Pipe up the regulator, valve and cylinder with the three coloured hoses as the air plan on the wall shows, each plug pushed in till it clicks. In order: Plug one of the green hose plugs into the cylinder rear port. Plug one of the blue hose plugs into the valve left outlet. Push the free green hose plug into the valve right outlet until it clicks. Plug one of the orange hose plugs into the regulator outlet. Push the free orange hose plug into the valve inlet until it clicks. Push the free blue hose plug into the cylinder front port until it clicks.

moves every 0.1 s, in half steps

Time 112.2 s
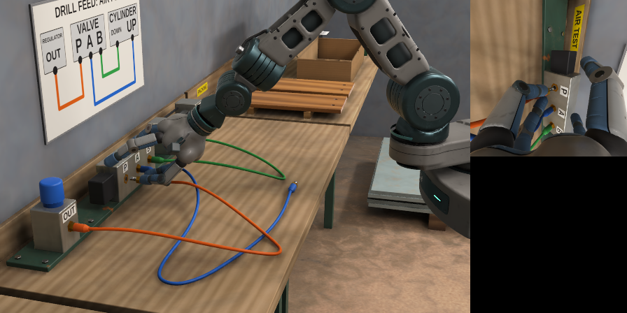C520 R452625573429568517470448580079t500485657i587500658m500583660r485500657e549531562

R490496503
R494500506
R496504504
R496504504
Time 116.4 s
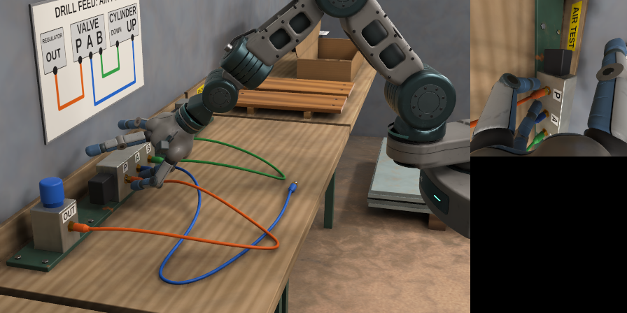C520 R445625575429569515467449579135t500466657i621500641m500620641r468500657e546533565

R522498493500502502500t500505500m500461517r504500500
R531498490500504502500t500505500i476500506m500476506r503500500
R535498488502506504500i485500501m500484501
R535500488502508504500i487500500m500487500
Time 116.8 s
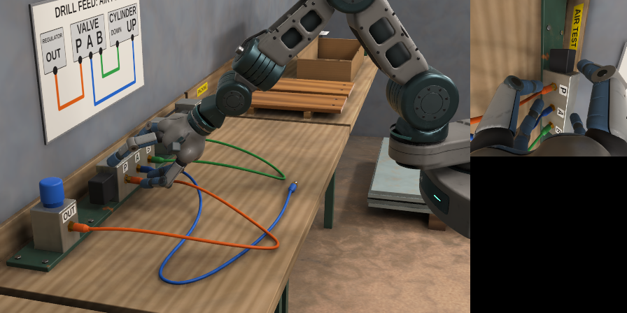C520 R452625574428567517471448580085t500473657i578500657m500577657r474500657e549531563

R531502488502508504500i488500500m500488500
R521506491502506504500i488500500m500487500
R512512497502506504500i488500500m500487500
R504514498i488500500m500487500
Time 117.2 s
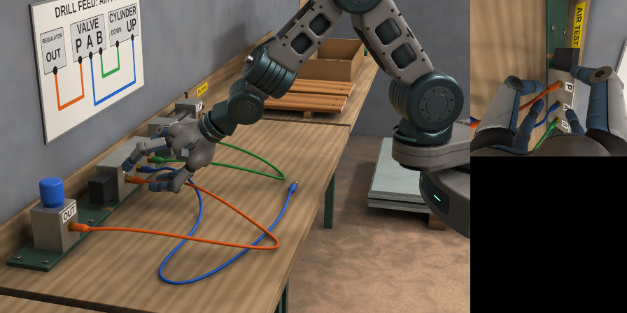C520 R456626572427565521475446581072t500473657i565500657m500564657r474500657e551530559

R500510500500504502500i488500500m500488500
R496504502i488500500m500488500
R494502502i488500500m500488500
R492502501i488500500m500488500
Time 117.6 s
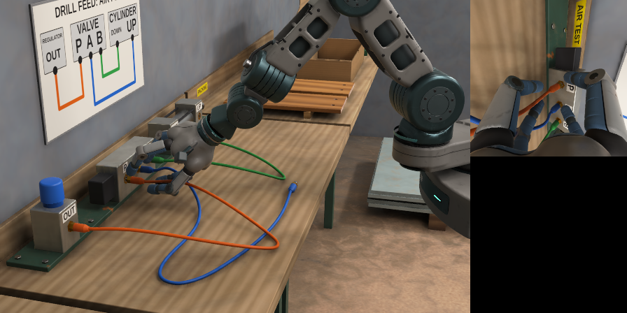C520 R455627572427565522477446581055t500473657i549500658m500548657r474500657e550531558

R492502503i488500500m500488500
Ri488500500m500488500
Ri488500500m500488500
Ri488500500m500488500
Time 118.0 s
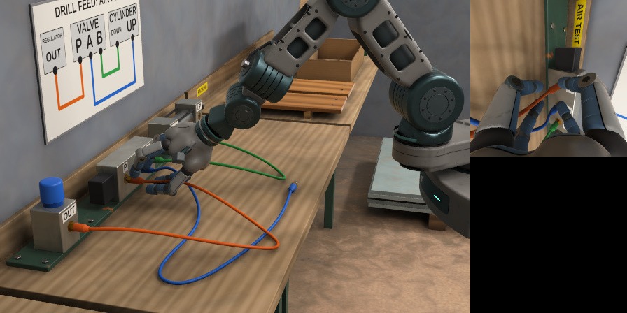C520 R454628573427565522477446581041t500473657i535500658m500533657r474500657e549532558

Rt500504499i495500499m500496499r506500498
Rt500504500i496500500m500496500r505500500
Rt500504500i495500500m500495500
Rt500504501m500496501r503500501
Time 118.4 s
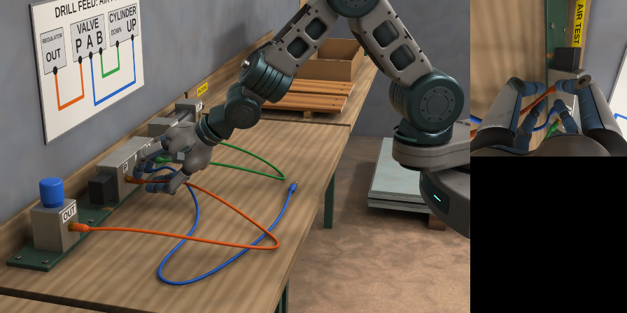C520 R454628573427565522477446581030t500478657i528500657m500527657r478500657e549532558

Rt500504500i495500500m500495500r505500500
Rt500505500i495500500m500495500r505500500
R498500500t500505500i495500500m500495500r506500500
Rt500505500i495500500m500495500r505500500
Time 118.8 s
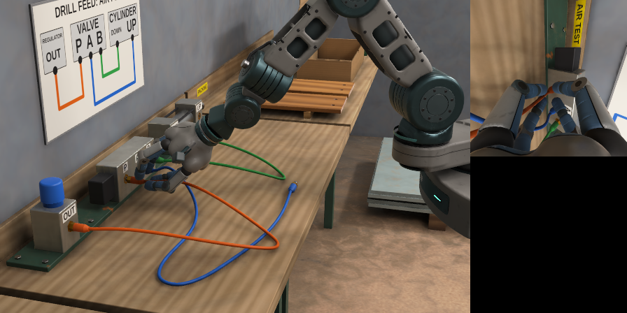C520 R454628573427565522477446581019t500484658i522500657m500521658r483500658e549532558

Rt500505500i495500500m500495500r506500500
Rt500506500i495500500m500495500r506500500
R498500502t500504499i495500500m500495500r507500499
Rt500501499i495500500m500495500r502500499
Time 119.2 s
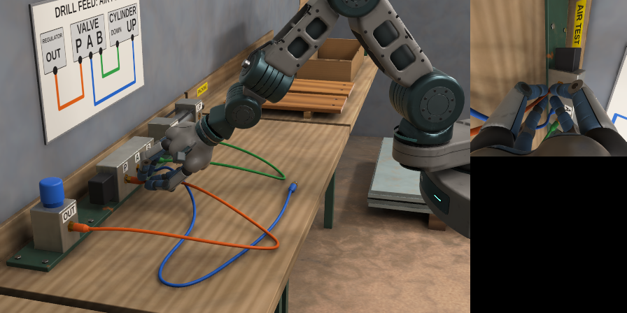C520 R455628572427565522477446581011t500485659i517500658m500515658r485500659e549532558

Ri495500500m500495500r502500498
Ri495500500m500495500
Ri495500500m500494500
Ri494500500m500494500
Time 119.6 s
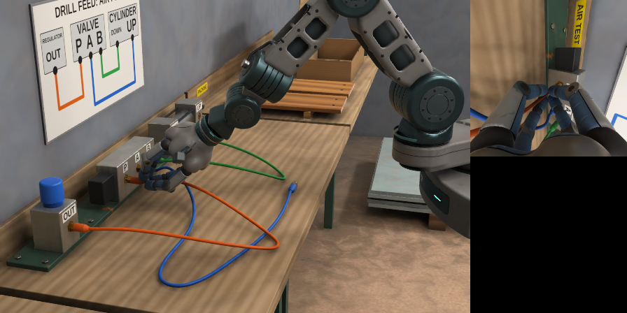C520 R455628573427565522477446581008t500485658i512500658m500511658r484500659e549532558

Ri494500499m500493499
Ri493500499m500492499
Ri491500498m500491498
hold
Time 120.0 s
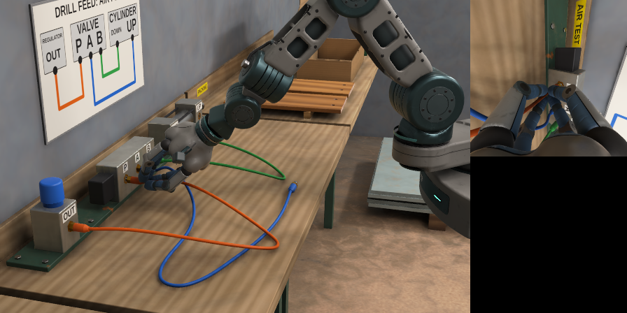C520 R455628573427565522477446581006t500485658i511500661m500509661r484500659e549532558

Rt500510495i483500490m500482489r515500492
Rt500523486i464500473m500463472r534500477
Rt500533476i451500453m500450452r547500460
Rt500528481i456500461m500454459r541500467
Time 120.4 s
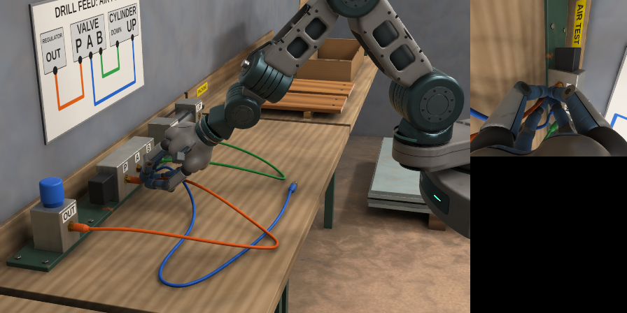C520 R454628573427565522477446581002t500488657i509500659m500508660r489500656e549532558

R496502502t500524484i461500468m500458466r535500474
R494502504t500521487i465500473m500463471r530500479
R492502503t500517490i470500479m500468477r525500484
R490502503t500514493i475500484m500473482r520500488
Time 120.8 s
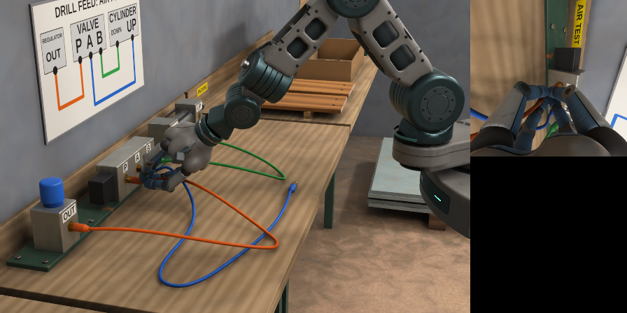C520 R454628572427565522477446581002t500488657i509500659m500509660r489500657e549532558

R488502505t500510495i481500488m500479487r514500492
R486500505t500506498i487500493m500485492r508500496
R484500507t500505498i488500494m500486493r507500497
R479500509
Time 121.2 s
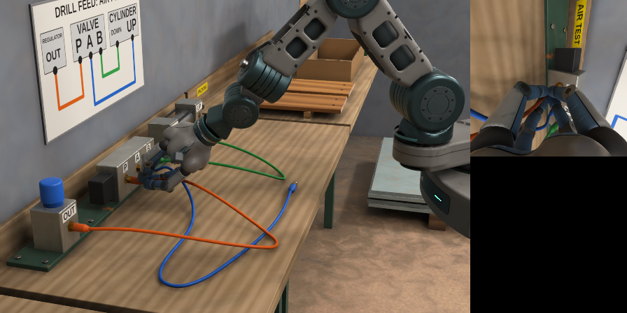C520 R454628572427565522477446581003t500487657i510500660m500509660r488500657e548532558

R475500510
R473500512i487500493
R473498512
R471498514502500504500
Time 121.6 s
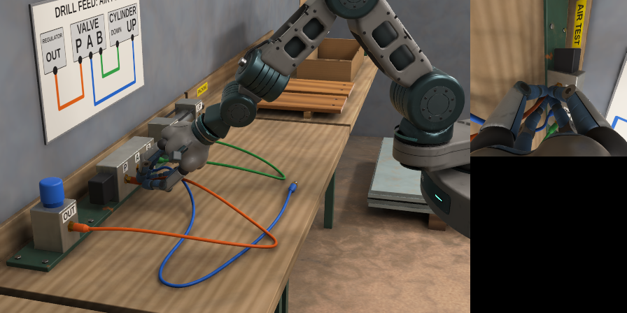C520 R453627573428566522476447581004t500486657i510500660m500509660r487500658e548533559

R469498516
R471500514
R469500514
R477502512
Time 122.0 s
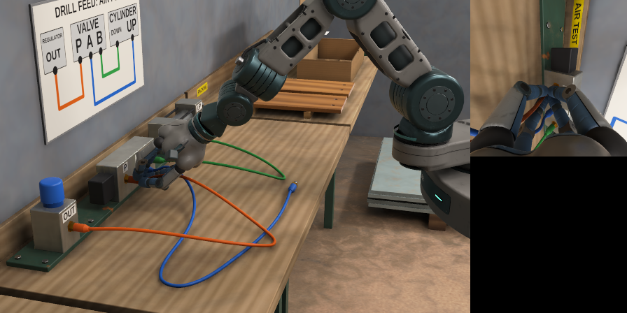C520 R451627573427565522476446581004t500486657i510500660m500509660r487500658e547533559

hold
hold
R487502507t500504498i490500494m500489493r507500496
R498500502t500497499i500500496m500500496r499500498
R498500500t500490500i512500498m500513497r490500500
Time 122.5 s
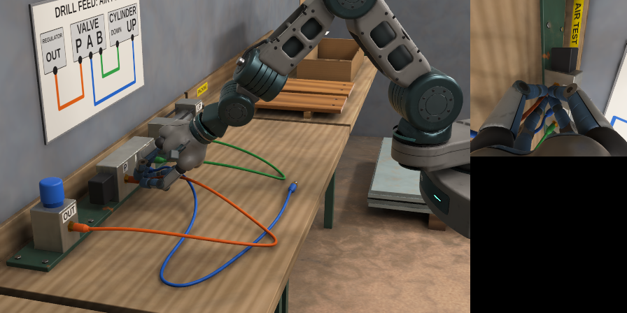C520 R452627573427565522477446581008t500484657i512500658m500511659r484500657e548533559

Rt500488500i515500498m500517498r488500500
Rt500490500i513500500r489500500
R502500498500498500500t500496500r491500500
Rm500503500
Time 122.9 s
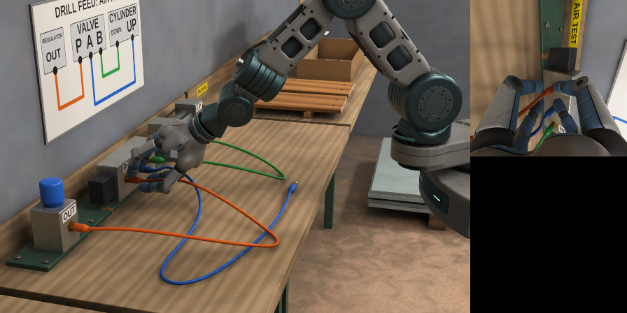C520 R451627574427564522477446581034t500473657i525500657m500526657r474500657e548533559

R502500498r495500500
hold
Rr498500501
R504500500r499500501
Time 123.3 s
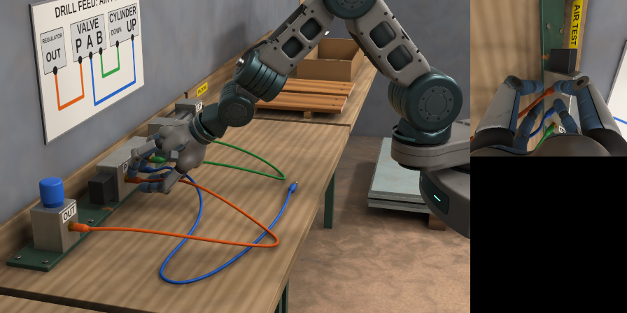C520 R451627573427564522476446581034t500473657i526500658m500526657r471500657e548533559

R506498502r500500501
R510488499r501500500
R520474497500502500500r501500500
R549456493500510500500r501500500
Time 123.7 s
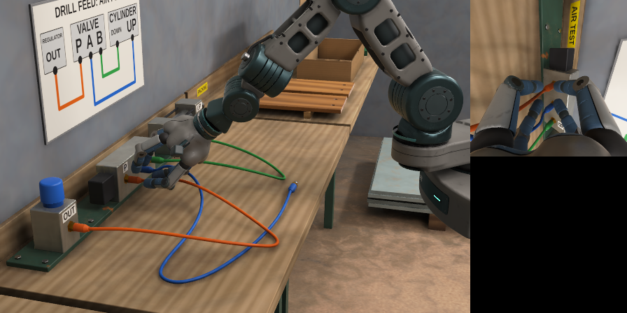C520 R455623573427564523477446581034t500473657i526500658m500526657r472500658e551530559

R577448493500518500500
R595454494500534502500r501500500
R600466499502550502500r501500500
R602476501502556500500
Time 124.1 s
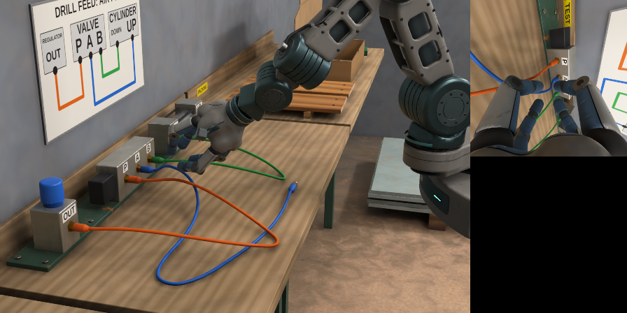C520 R475614572435564541500446584034t500473657i526500658m500527657r473500658e566524550

R606482503502558500500
R608486509502560500500
R606490509502560500500
R606494509502558500500
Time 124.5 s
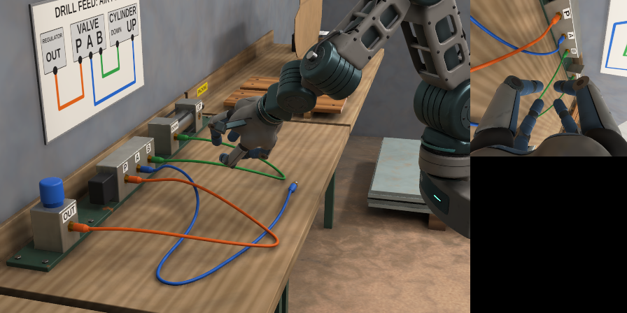C520 R498612575457563564535446577034t500473657i526500658m500527657r473500658e573524539

R606496511502558500500
R606500511502560500500
R604504511502560498500
R603510513502558498500
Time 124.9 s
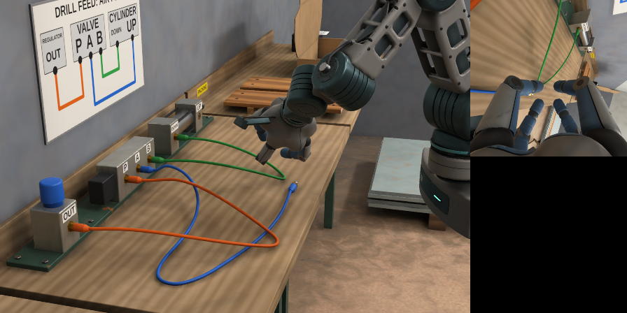C520 R519612577483563576560445559034t500473657i526500658m500527657r473500658e575526533

R601516515502558498500
R583522514502558498500
R561528510502556498500
R534528506500544500500
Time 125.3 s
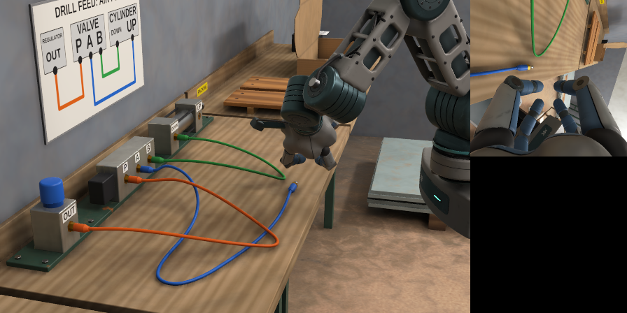C520 R538617580518562577579445526034t500473657i526500658m500527657r473500658e571529531

R516522503500528500500
R506512502500514498500
hold
R500500500500500500500
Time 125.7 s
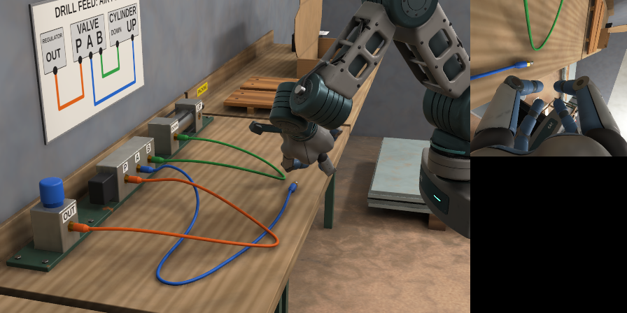C520 R540619580525562575581444519034t500473657i526500658m500527657r473500658e566532532

hold
R498500500
R492504505
R483508513498500500500
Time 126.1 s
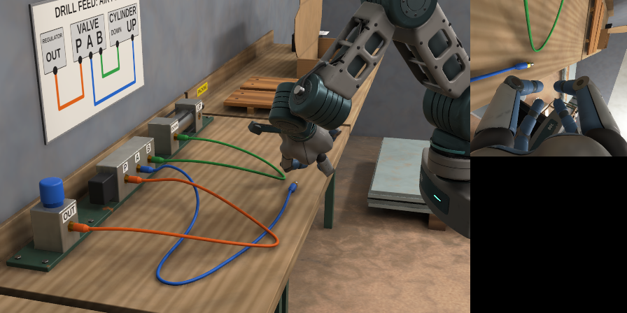C520 R539620581525562575581444519034t500473657i526500658m500527657r473500658e565532532

R466518522496500502500
R456530529496498502500
R458546525494498502500
R471554518
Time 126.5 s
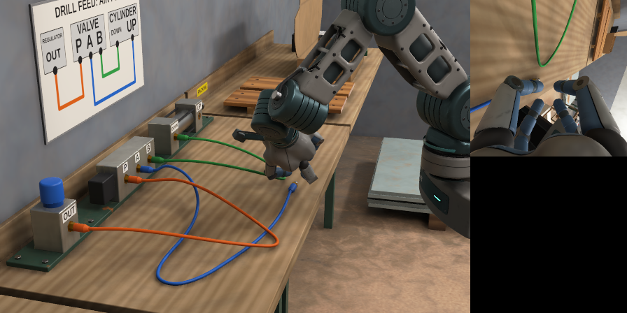C520 R530627586524564573581446521034t500473657i526500658m500527657r473500658e558536535

R485544511496500502500
R496530504
R500522500498498502500
R500520500
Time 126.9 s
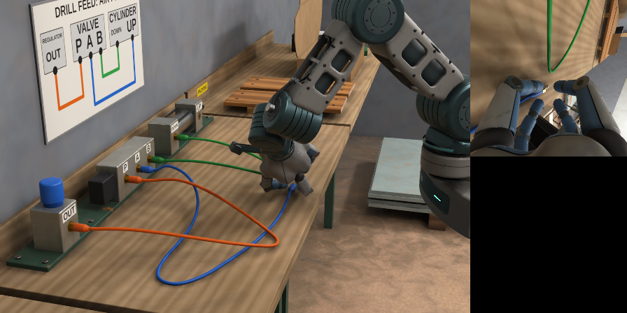C520 R529634587523566572582447522034t500473657i526500658m500527657r473500658e554539536

R500516500
R502508500
hold
R500502500
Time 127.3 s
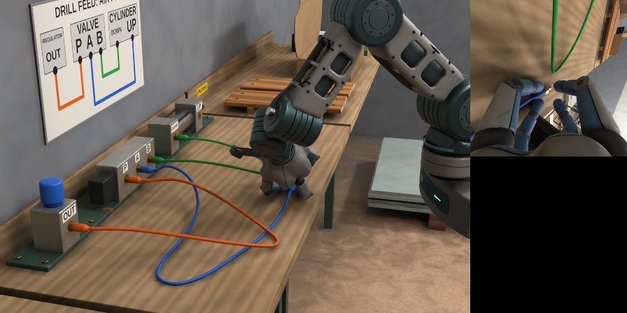C520 R529636587523566572582447522034t500474657i526500658m500527657r474500657e553540536

hold
Rt500500501
Rt500505501i494500500m500494500r505500501
Rt500511500i488500500m500488500r511500500
R500504500t500507497i488500495m500489496r511500496
Rt500516491i475500485m500475486r526500485
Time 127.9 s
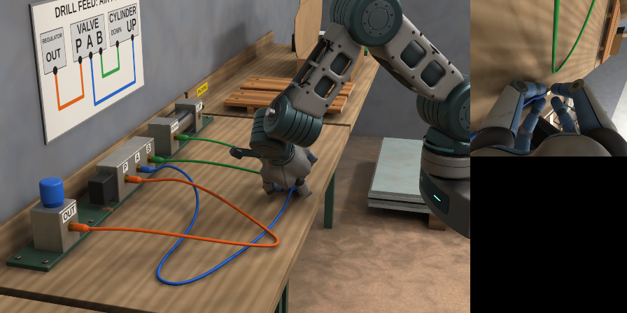C520 R529636587523566572582447522018t500480658i517500657m500517657r480500658e553540536

R500502500t500515490i478500485m500478485r525500484
Rt500513493i487500492m500487492r521500488
hold
R500502500
